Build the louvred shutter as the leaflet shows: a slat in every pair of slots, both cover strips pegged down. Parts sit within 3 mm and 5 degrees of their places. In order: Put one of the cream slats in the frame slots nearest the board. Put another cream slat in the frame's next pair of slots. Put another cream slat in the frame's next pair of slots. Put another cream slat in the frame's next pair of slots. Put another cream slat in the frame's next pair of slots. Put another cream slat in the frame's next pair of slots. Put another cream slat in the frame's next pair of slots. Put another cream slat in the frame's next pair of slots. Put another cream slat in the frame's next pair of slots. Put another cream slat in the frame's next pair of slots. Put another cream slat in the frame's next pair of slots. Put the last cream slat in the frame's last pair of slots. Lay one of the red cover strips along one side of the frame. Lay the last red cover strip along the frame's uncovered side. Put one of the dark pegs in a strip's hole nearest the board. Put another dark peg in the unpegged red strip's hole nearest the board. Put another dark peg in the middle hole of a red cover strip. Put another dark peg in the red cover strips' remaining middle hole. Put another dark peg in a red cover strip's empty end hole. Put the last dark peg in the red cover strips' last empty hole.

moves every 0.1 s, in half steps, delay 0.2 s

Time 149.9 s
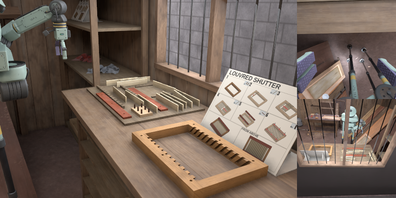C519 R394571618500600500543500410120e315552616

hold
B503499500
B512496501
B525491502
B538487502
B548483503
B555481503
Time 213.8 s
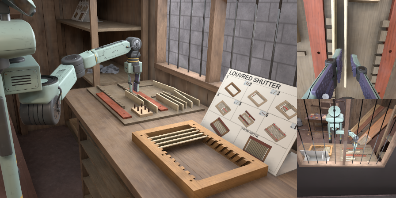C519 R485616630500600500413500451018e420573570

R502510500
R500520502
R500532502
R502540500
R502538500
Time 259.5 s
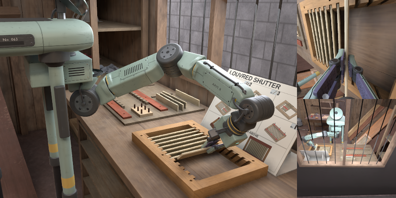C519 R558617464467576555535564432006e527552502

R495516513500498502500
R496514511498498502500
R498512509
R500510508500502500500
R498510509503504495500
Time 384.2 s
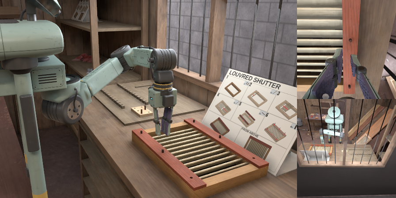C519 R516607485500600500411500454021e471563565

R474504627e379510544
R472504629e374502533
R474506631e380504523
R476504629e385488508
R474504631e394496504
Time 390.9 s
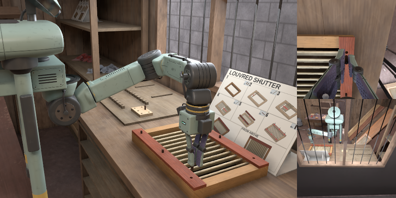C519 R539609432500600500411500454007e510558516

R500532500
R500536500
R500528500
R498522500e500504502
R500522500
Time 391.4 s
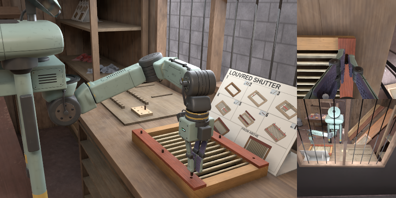C519 R539615432500600500411500454007e511562517

R500524500
R500526500
R500518500
hold
hold
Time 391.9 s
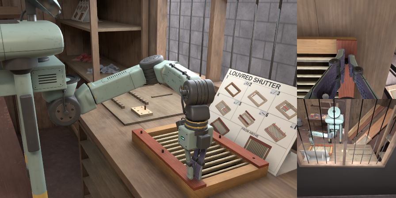C519 R539621432500600500411500454007e511564517

hold
R500500500500500500510
hold
hold
hold
hold
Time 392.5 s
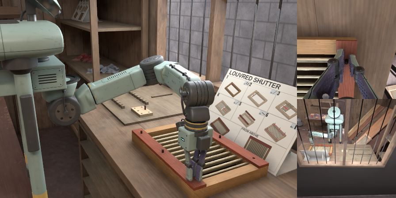C519 R539621432500600500411500454017e511564517

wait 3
R500486500
R500470502
R498448511e489474507
R494436528e480464519
R486442563
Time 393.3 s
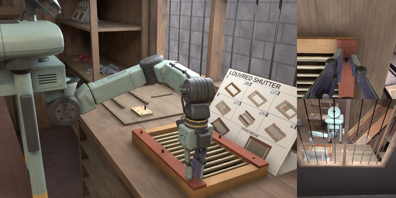C519 R539617432500600500411500454017e510561518

R477462598500500500505
R474482619e445500603
R472496627e436506607
R470502628e429514604
R470504628e424520599
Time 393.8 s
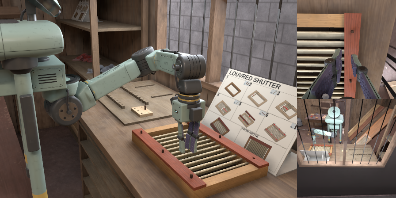C519 R534607453501600500411500454022e498558539

R470504628e417522593
R470504628e412524584
R470504628e407530579
R471504626e407532568
R470504630e390508558
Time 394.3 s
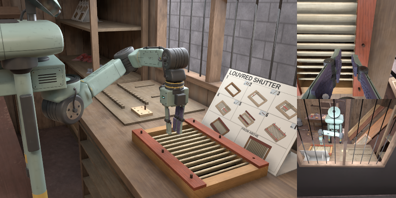C519 R526607486501600499411500454022e476564563

R470502628e387494544
R468502630e388506540
R471502626e391496527
R472504629e396498520
R471502626e407504513
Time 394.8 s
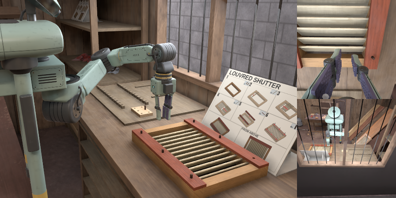C519 R518608519500600499411500454022e446567575

R470504628e411494504
R470504628e420490498
R470502628e436508500
R471502626e447514500
R472506627e449488491
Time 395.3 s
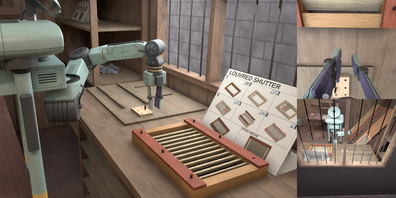C519 R511608552500600499411500454022e424567577

R474508619e459486491
R476514602e475504498
R482524584e486518503
R490528554
R496528528
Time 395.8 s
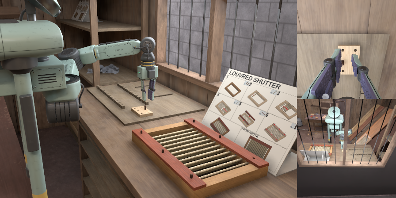C519 R504611582500600499411500454022e415568576

R500518510
R500506502
hold
hold
R502508500
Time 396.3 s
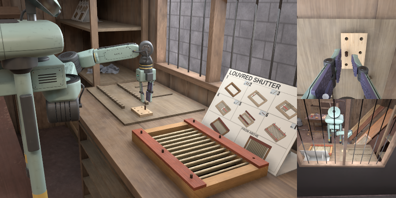C519 R502615588500600500411500454022e414571577

R502518500
R500530500
R500534500
R500530500
R500524500
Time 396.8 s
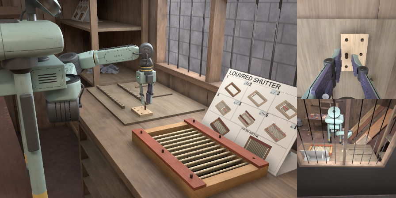C519 R503620588500600500411500454022e414574577

Re496500499
R500504500
hold
R500500500500500500478
hold
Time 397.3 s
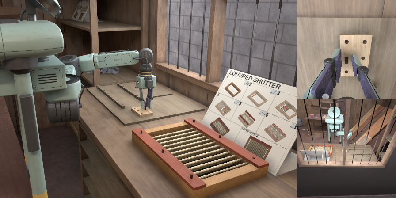C519 R503624588500600500411500454022e414574577

hold
hold
hold
hold
hold
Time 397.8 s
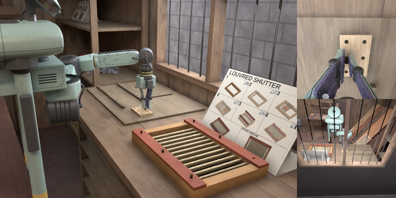C519 R503624588500600500411500454007e414575577

hold
R500484500
R502466498
R509444488
R520434473e523460495
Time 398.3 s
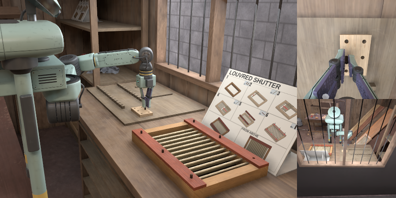C519 R503621588500600500411500454007e414573577

R544444441e544458496
R565464409e565466498
R579484390e582476498
R581492389e587480495
R582494391e592482491
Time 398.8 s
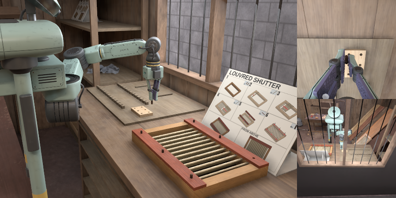C519 R515609570500600500411500454007e427564576

R582492391e595480485
R583492387e601480477
R581494389e602484471
R580494392e603486464
R580492392e603486456
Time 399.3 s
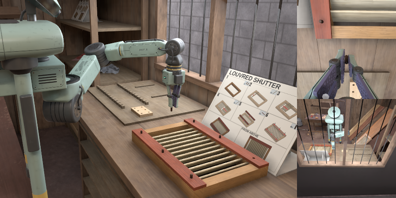C519 R537607541499600500411500454007e453559571

R579492390e603488448
R581494387e605494439
R580494392e599494432
R581494389e597496423
R581492389e593498413
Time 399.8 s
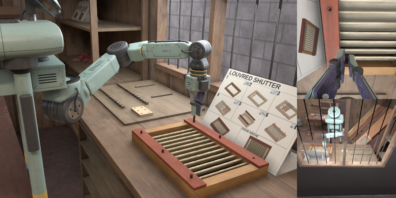C519 R558605513499600500411499454007e480557556

R581494389e589504406
R580494392e583506397
R582494391e579510386
R582494393e571514377
R580498394e564518366
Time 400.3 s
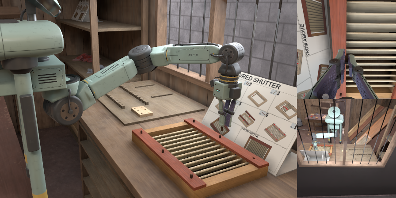C519 R579604484499600500411499454007e503558530

R569510408e549522374
R557522426e534526390
R539530454
R520530479
R507520496
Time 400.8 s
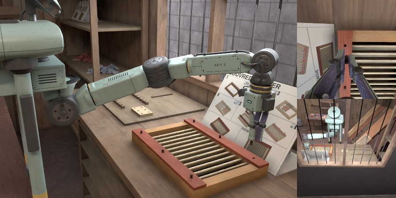C519 R595607461499600500411499454007e515564500

hold
hold
hold
R500516502
R500532500
R500536500
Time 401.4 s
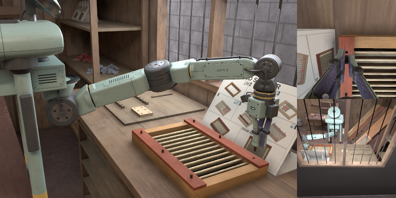C519 R595609461500600500411500454007e516565500

R500526500
R500522500
R500524500
R500526500
R500526500
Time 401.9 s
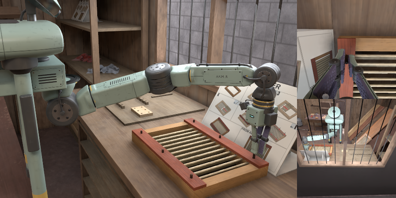C519 R596617461500600500411500454007e516569503

hold
R500506500
R500500500
hold
R500500500500500500510
hold
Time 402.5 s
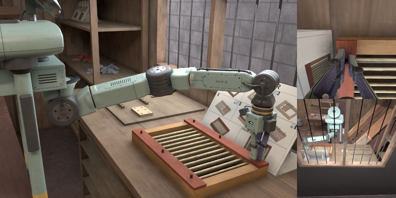C519 R595621461500600500411500454007e517571504

hold
hold
hold
hold
R500486500
R498466500
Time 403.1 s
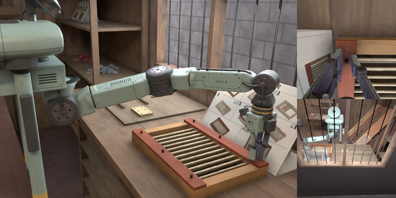C519 R595621461500600500411500454017e517571504

R492438502e494466491
R480418504500500500540e489454498
R461408507500500500540e479446523
R441408511500500500540e471444545
R431418514500500502540e465446553
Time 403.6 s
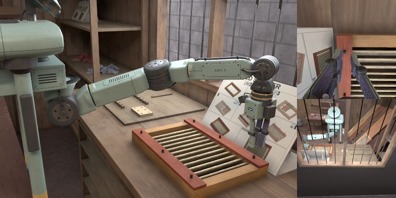C519 R591605461500600500411500454023e514562505

R429432512500500502540
R446452508500500502540
R464470506500500502540
R482486504498500502540
R494496501498500502536
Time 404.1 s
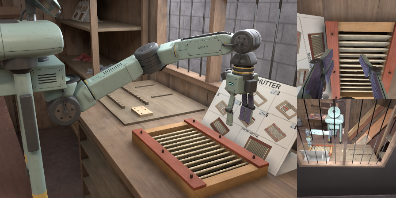C519 R577589464501600500411501454066e506552516

hold
hold
hold
hold
hold
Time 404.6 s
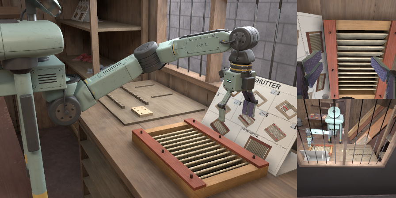C519 R576589464500600500411499454102e506551516

hold
hold
hold
hold
hold
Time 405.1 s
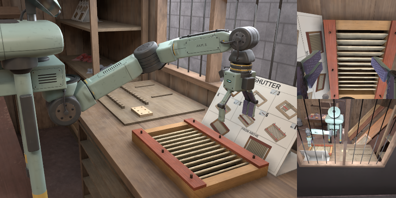C519 R576589464500600500411499454102e506551516

hold
hold
hold
hold
hold
